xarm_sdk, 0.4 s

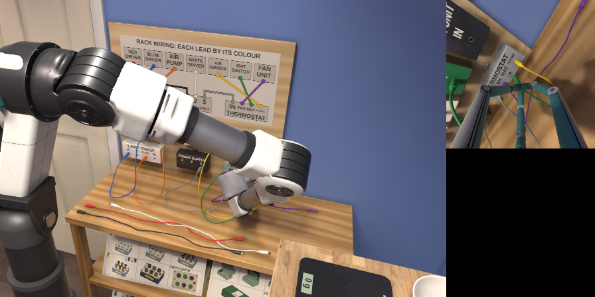R 591 -442 832, 80 -9 -59, -59 7 -81, 0, tips 0 -1 198, 4 4 200, -4 3 200. Base. Camera -521 -507 1629, 86 12 -50, 17 -99 4
arm.set_servo_cartesian([590.8, -442.5, 831.8, -126.3, 0.0, -96.4])
arm.set_gripper_position(0)
arm.move_thumb(0.0, -1.4, 197.7)
arm.move_index(3.8, 3.8, 200.2)
arm.move_middle(-4.5, 3.2, 200.0)
base.move(0.0, 0.0, 0.0)

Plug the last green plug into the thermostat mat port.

arm.set_servo_cartesian([606.7, -445.7, 834.8, -127.9, 0.0, -92.3])
arm.set_gripper_position(275)
arm.move_thumb(0.0, 25.1, 185.0)
arm.move_index(-33.7, -19.3, 176.3)
arm.move_middle(32.8, -19.0, 176.6)
base.move(0.0, 0.1, 0.0)
